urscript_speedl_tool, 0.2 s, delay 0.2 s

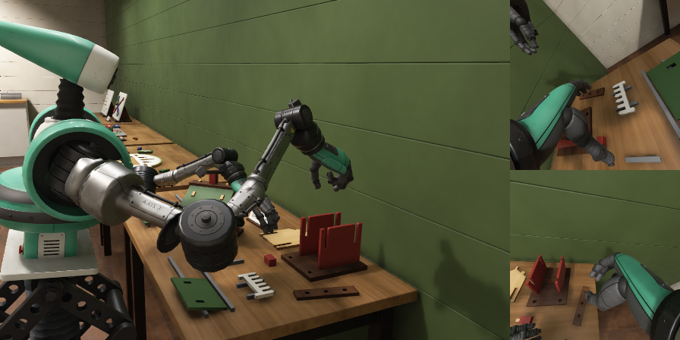R 181 269 1022, -3 90 44, 100 0 6, 29, tips 15 25 124, 24 68 125, 7 69 125, -10 41 66, -21 39 60. L -4 433 1153, 12 99 -5, -63 11 77, 96, tips 15 27 114, 21 -121 114, 4 -122 116, -12 -122 112, -28 -117 92. Base. Camera 576, 0 23 97, 100 -2 0

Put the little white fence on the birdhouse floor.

speedl(in_tool([0.105, -0.070, 0.024, 0.37, -0.13, -0.50]), a=5) # right
rq_move(180) # right
set_thumb([0.000, 0.000, 0.000]) # right
set_index([0.000, 0.000, 0.000]) # right
set_middle([0.000, 0.000, 0.000]) # right
set_ring([0.000, 0.000, 0.000]) # right
set_little([0.000, 0.000, 0.000]) # right
speedl(in_tool([0.077, -0.136, 0.143, -0.14, 0.14, 0.45]), a=5) # left
rq_move(0) # left
set_thumb([0.000, 0.000, 0.000]) # left
set_index([0.000, 0.000, 0.000]) # left
set_middle([0.000, 0.000, 0.000]) # left
set_ring([0.000, 0.000, 0.000]) # left
set_little([0.000, 0.000, 0.000]) # left
set_base([0.000, 0.000, 0.00])
